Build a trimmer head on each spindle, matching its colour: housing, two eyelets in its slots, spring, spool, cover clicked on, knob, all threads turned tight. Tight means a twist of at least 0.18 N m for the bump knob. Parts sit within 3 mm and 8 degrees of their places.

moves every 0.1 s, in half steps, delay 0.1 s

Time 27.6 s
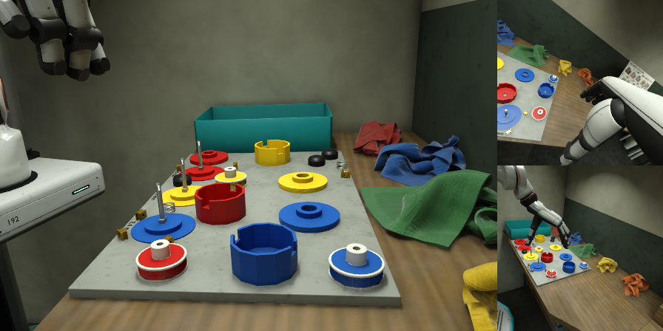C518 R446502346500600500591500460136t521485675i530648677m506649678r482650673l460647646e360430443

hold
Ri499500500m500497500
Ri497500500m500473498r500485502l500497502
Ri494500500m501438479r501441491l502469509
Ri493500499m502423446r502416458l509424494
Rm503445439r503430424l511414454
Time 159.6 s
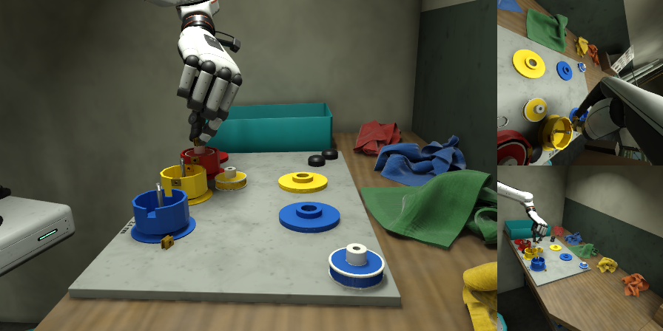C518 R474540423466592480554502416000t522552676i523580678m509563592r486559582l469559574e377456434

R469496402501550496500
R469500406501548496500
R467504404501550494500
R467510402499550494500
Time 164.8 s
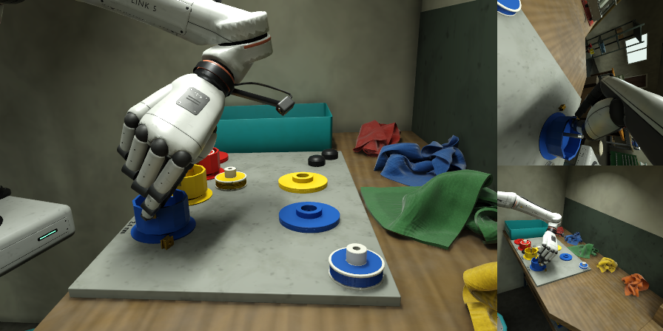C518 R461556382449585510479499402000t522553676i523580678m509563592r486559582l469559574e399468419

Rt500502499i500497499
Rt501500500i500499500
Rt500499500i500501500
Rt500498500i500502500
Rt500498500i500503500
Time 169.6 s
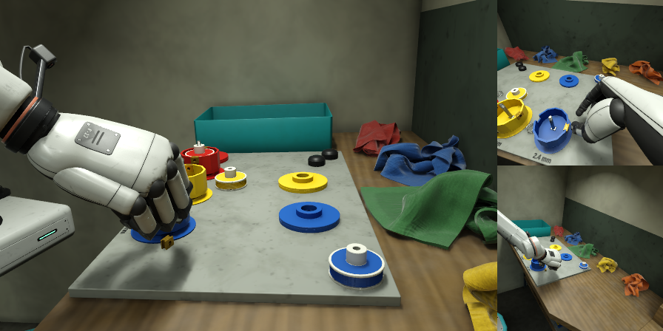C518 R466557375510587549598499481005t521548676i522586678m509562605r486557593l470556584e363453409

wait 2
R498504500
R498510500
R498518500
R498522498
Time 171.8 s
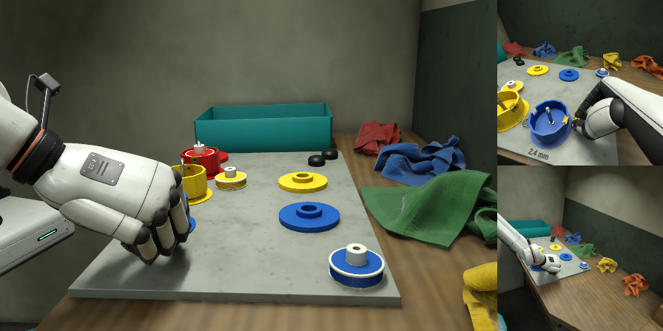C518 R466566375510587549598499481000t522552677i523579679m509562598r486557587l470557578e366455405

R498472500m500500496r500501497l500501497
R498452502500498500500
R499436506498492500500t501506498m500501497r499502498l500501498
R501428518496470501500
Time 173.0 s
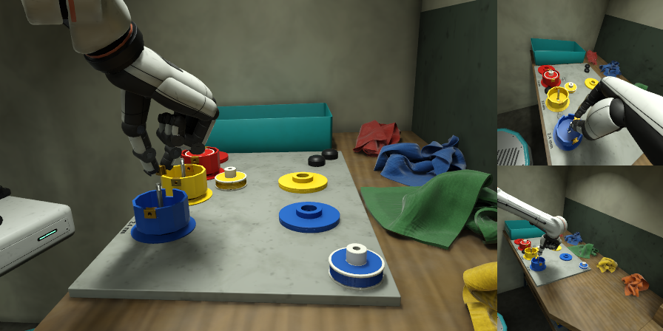C518 R464542392475594522568501574000t521552677i523579679m509564592r486560581l469559574e378458404

R495506547497428492500
R497516543497434494500
R496524539497440494500
R496526527499458496500
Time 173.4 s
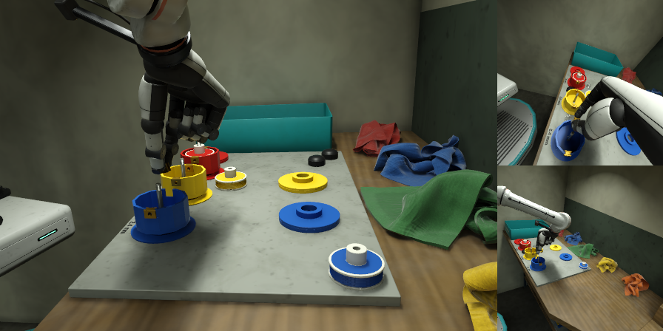C518 R463545400474596505524502597000t521552677i523579679m509564592r486560581l469559574e386462406

R497526517502476498500
R497518507502490500500
R496508503
R498502500
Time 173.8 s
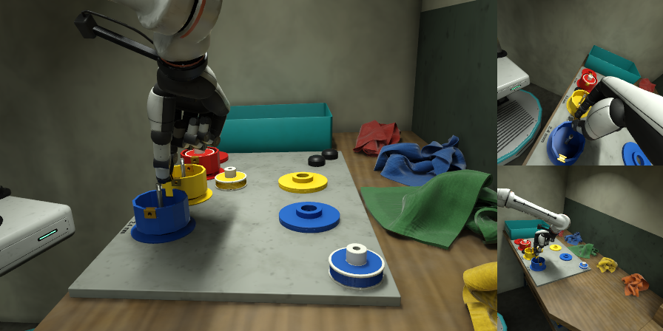C518 R463549402474597502513502599000t521552677i523579679m509564592r486560581l469559574e389463407

hold
hold
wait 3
R496498499
hold
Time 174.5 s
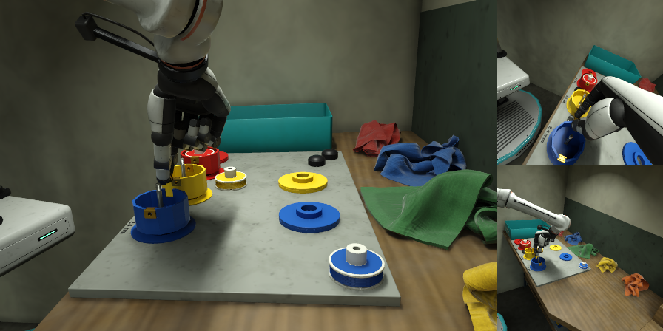C518 R463550402474597502513501599000t521552677i523579679m509564592r486560581l469559574e389463407

hold
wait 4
R498502500
R498504500500498500500
R498504500
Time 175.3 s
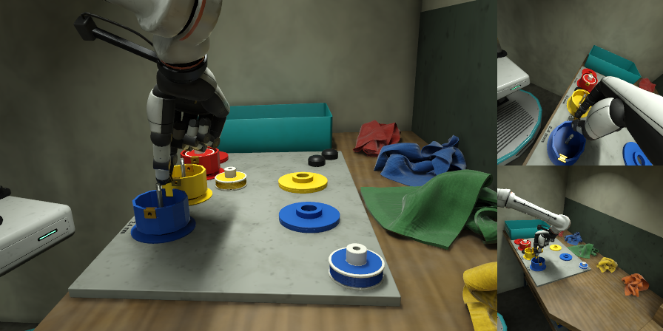C518 R463550402474597502513501599000t521552677i523579679m509564592r486560581l469559574e389463406

R498504500
R498506500
R498508500
R498506500
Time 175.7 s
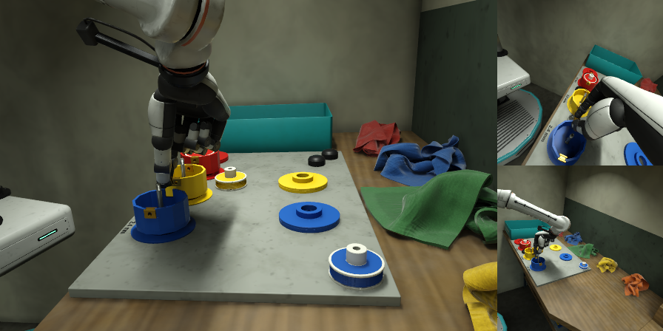C518 R463551402474597502512501599000t521552677i523579679m509564592r486560581l469559574e389463406

R498502500
R496500501500500498500
hold
R496500499500500502500
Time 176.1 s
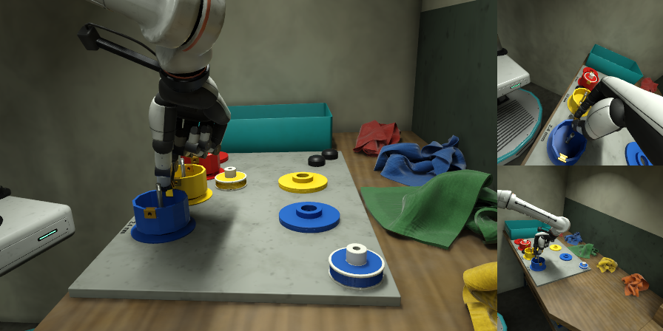C518 R463553402474597502512501599000t521552677i523579679m509564592r486560581l469559574e389463406

R498500498501500506500
R502502500502500514500t502507498i500495498
R506502499503500522500
R508506499504500526500
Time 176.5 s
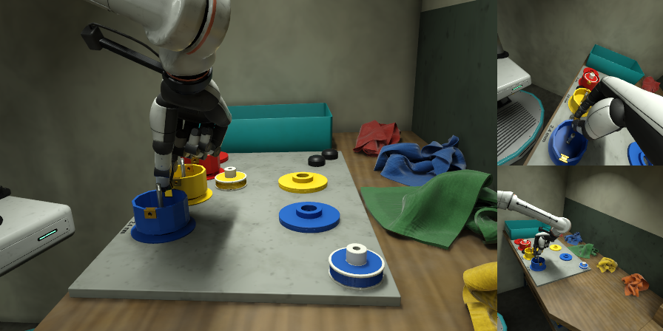C518 R463553402469595503512501599000t521552677i523579678m509564592r486560581l469559574e392465405

R508506499504500528500
R506504499503500520500
R504504499500500512500
hold
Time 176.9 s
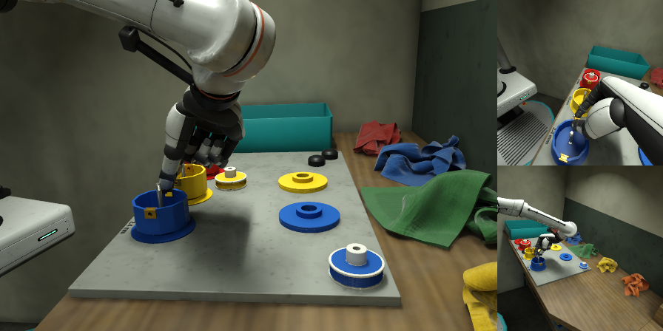C518 R464554402452588506512500599000t522552676i523579678m509564592r486560581l469559574e403474402

R498500500500500502500
R498498500
hold
hold
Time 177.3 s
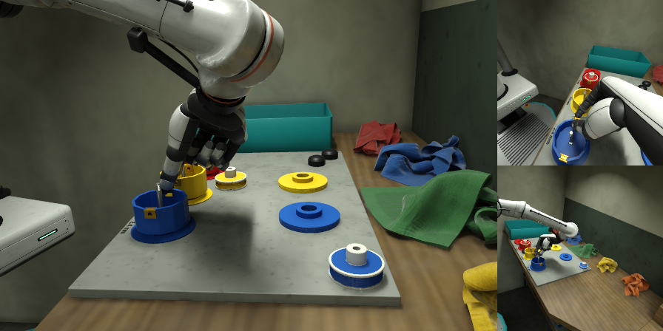C518 R464554402450587505512501599000t522552676i523579678m509564592r486560581l469559574e404475402

R498502500
R498504500
R498506500
R498506500
R498506500
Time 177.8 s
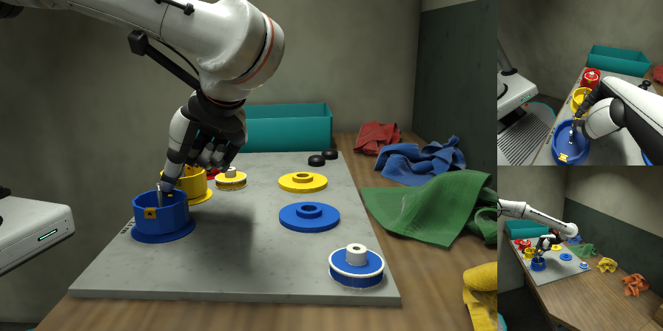C518 R464555402450587505512501599000t522552676i523579678m509564592r486560581l469559574e404475402

R498504498
hold
hold
R498500500
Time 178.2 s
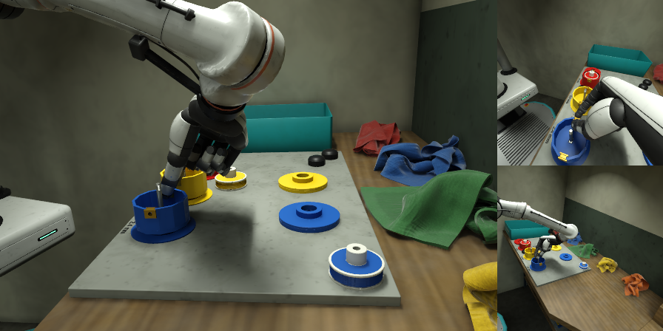C518 R464556402450587506512501599000t522552676i523579678m509564592r486560581l469559574e404475402

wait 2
Rt501504499i501496499
R498498500t500501500i500499500
R498498500500498500500t500499500i500501500
Rt500499500i500501500
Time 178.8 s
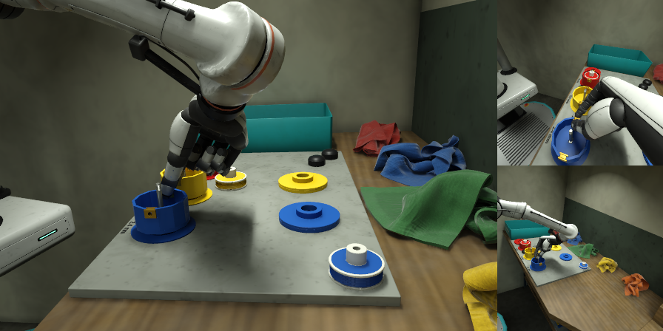C518 R464556402450587505512501599000t522552677i523579679m509564592r486560581l469559574e404475402

Rt500498500i500502500
Rt500498500i499503500
Rt500496500i499504500
Rt500497500i499505500m500500503r500499502l500499502
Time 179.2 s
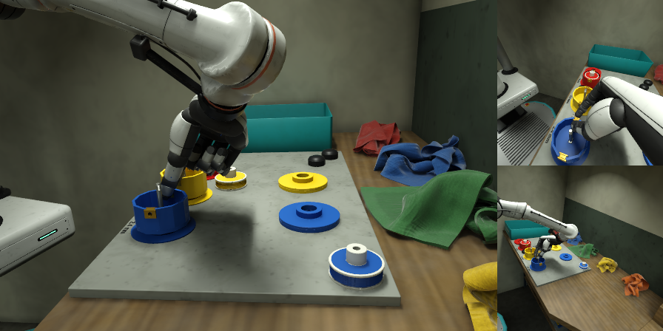C518 R464556402450587505511501599002t522549677i523582678m509564592r486560581l469559574e405475402

Rt500499500m500499507r500500505l499500504
R498496498i500502500m499500506r500500506l501498507
R498484498m499499509r500499505
R498468500t500498500i500501500m500498506l501499503
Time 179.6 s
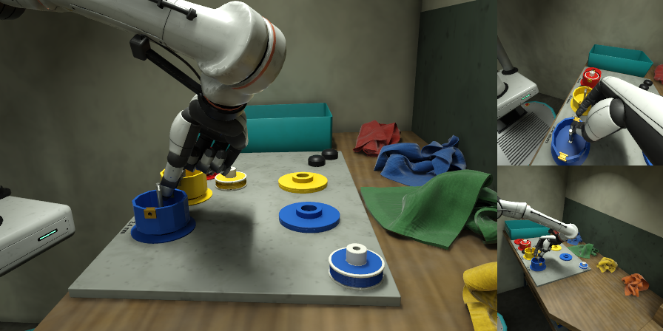C518 R464556402450587505511501599006t522547677i522586678m509563598r486560587l469557580e405475402

R499448508500502498500t500492500i499507500m500499505r499500503l500500502
R503436518499506494500t500489500i499511500m500500503r499500503l500500503
R513440545498514486500r500500503
R523454573497520480500r500499502
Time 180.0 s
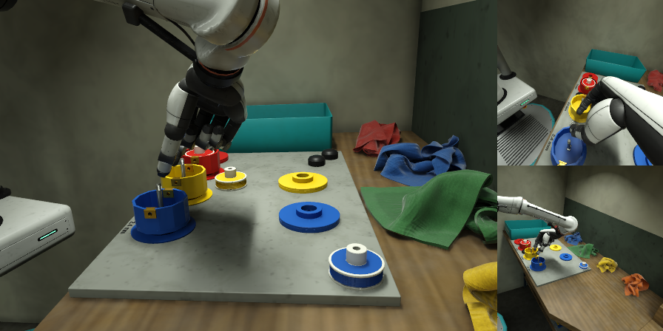C518 R465545405454589506515501599017t522539677i522594678m509562605r485559591l469556583e401472403

R530468590496524476500l501499501
R533478596494526473500r500499501
R531486596492528473500r500499501
R531492596491528471500r500499501
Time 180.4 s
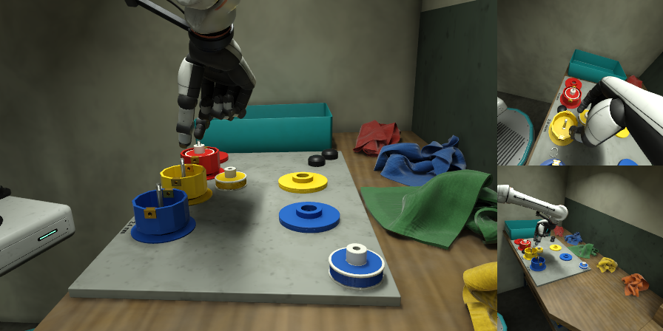C518 R474539425470595508532502595021t522536677i522597678m509562606r486558593l470556585e390463412

R532498600491528469500
R531502598491528471500
R528506587490524475500
R523510573490520477500
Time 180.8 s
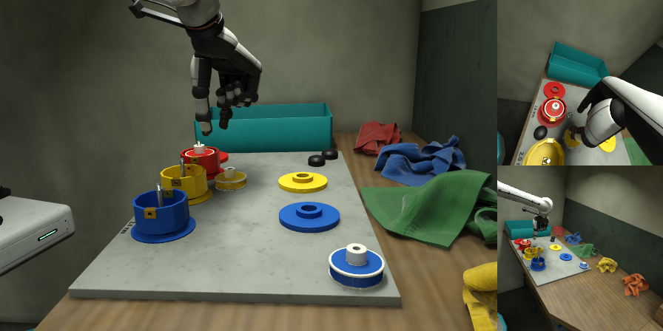C518 R482539446489599505551501586022t522536677i522597678m509562606r486557593l470555585e377456421

R516512554495516483500
R509512533498510488500
R504510514499504492500
R501506504
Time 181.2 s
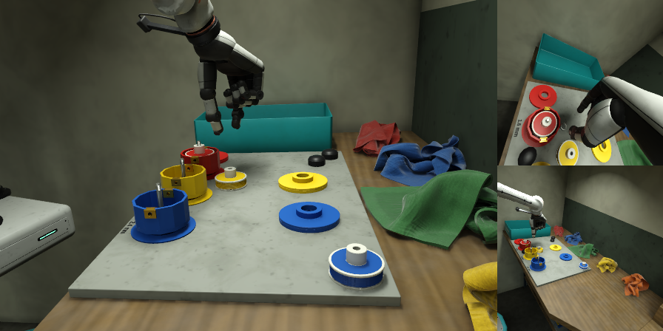C518 R486542456499600500559500581022t522536677i522597678m509562606r486557593l470555585e371454425

R498502500
R498500498
hold
hold
hold
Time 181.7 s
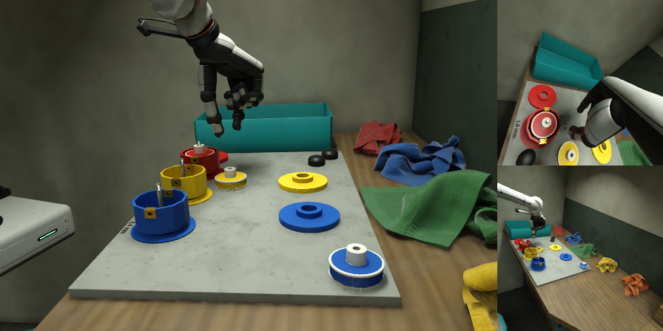C518 R486543456500600501559499581022t522536677i522597678m509562606r486557593l470555585e371454425

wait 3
R498504498
R498510498
R498518498
R498524498
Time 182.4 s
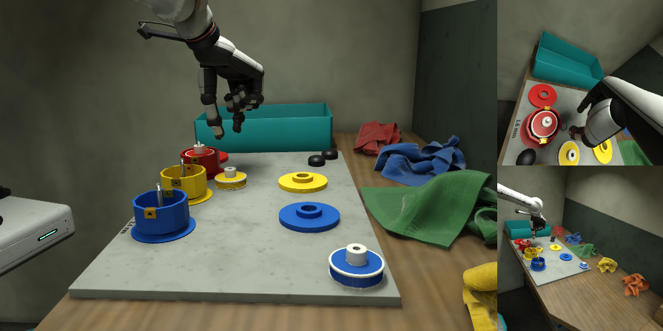C518 R486545456500600501559499581022t522536677i522597678m509562606r486557593l470555585e371454425

R500532498
R500536498
R498538498500502500500
R498538498
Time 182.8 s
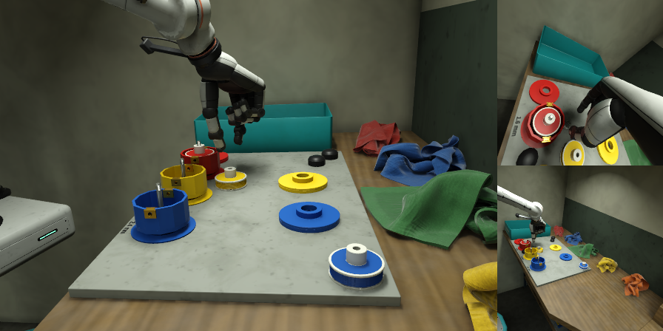C518 R487552456500600500559500580022t522536677i522597678m509562606r486557593l470555585e373455425

R498538500
R498538500
R498532498
R498526498
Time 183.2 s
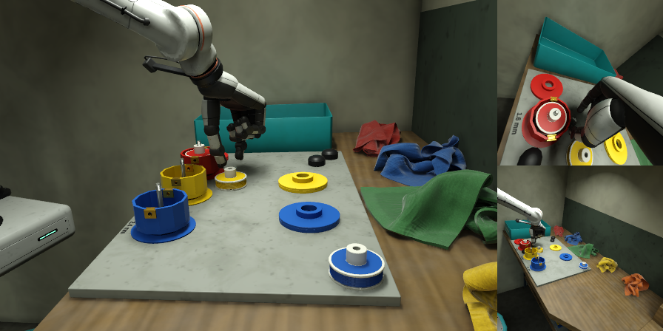C518 R487561456500600500560500580022t522536677i522597678m509562606r486557593l470555585e376456425

R498520498
R498512498t500503500i500496500
R498504498500498498500t500505500i500494500
R498500498t500505500i500493500
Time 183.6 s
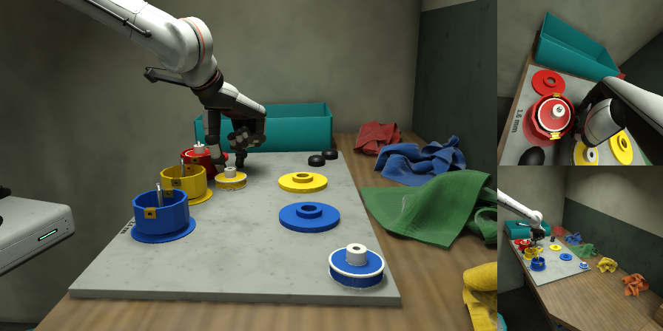C518 R487565456500600500560500580019t522538677i522595679m509562606r486557593l470555585e378456425

Rt499505500i500493500
R498498498500502500500t499504500i500493500
Rt500504500i501493500
R498498500t500505500i501493500
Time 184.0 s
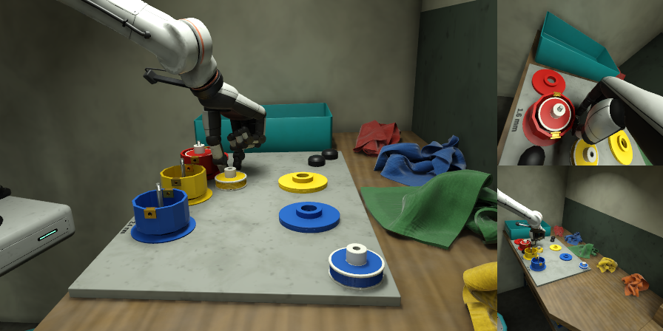C518 R487565456500600500560500580009t521544677i522586679m509562605r486557593l470555585e378456425

Rt500502499i500496499
Rt501506498i501493497m500500497r500500497l500501497
Rt501507498m500499495r500500496l501500496
Rt501509498i501493498r500500496l501501496
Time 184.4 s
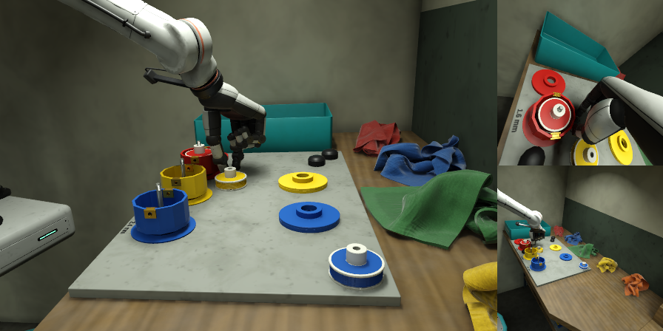C518 R487565456500600500560500580008t521543677i522583678m509562604r486557592l470556583e378456425

Rm500500495r500500496l501501496
Rm500500495r500501496
R498496498r500501496l500501497
R498486498m500500496r500501496l500501497
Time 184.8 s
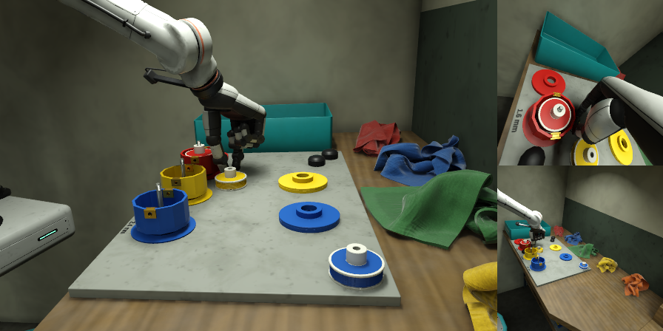C518 R487565456500600500560500580007t521544677i522584679m509562597r486558586l470557578e378456425

R498470498m500500496r500501496l500501497
R495452493500502500500
R487438484500504500500m500501497r499502498l500501498
R475438467500510500500
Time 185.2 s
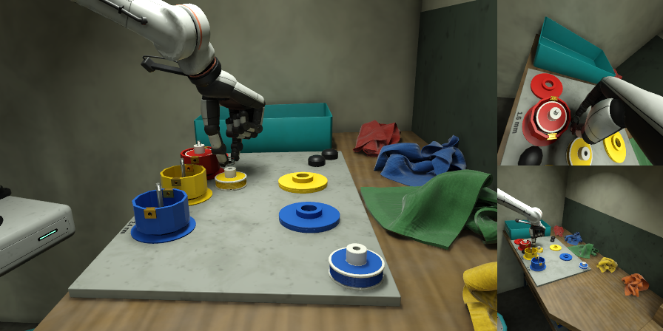C518 R486558455501600500561500580007t521544677i522584679m509562594r486559582l469558575e375455425

R466446453500516500500
R461456445500518500500
R457466442500518502500
R454474436500520502500
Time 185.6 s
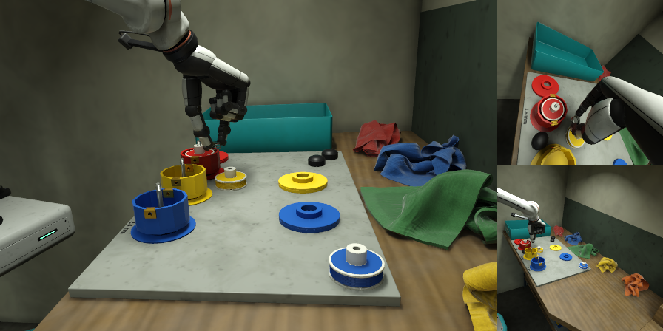C518 R479547445502600501570498572008t521544677i522584679m509563592r485560582l469559574e362452423

R453478434498522502500
R456486436498520502500
R459492444498518502500
R469500456498514502500
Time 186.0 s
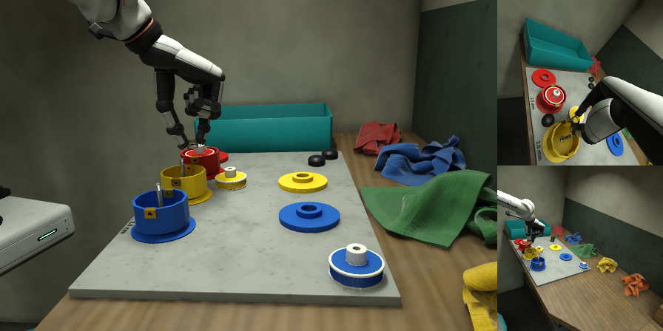C518 R468543430501600501581498559008t521544677i522584679m509563592r485560582l469559574e347451424

R479504471498508502500
R489506483498504502500
R495504493
R498502498
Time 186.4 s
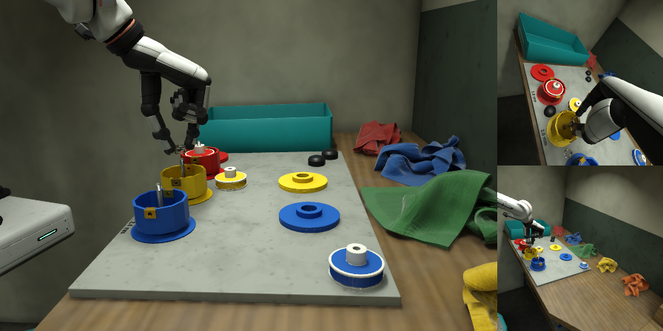C518 R465544426501600501583499555008t521544677i522584679m509563592r485560582l469559574e344451425

hold
hold
hold
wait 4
R500506500
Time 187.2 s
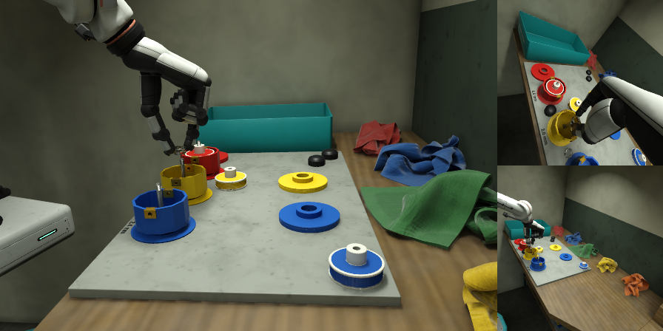C518 R465544426500600500583500555008t521544677i522584679m509563592r485560582l469559574e344451425

R500512500
R500520500
R498526500500500498500
R498528500
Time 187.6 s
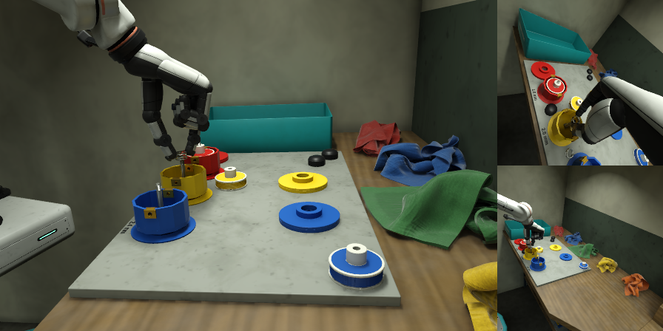C518 R466548426500600500583500555008t521544677i522584679m509563592r485560582l469559574e345451425

R500526498
R500528498
R498528498
R498522500
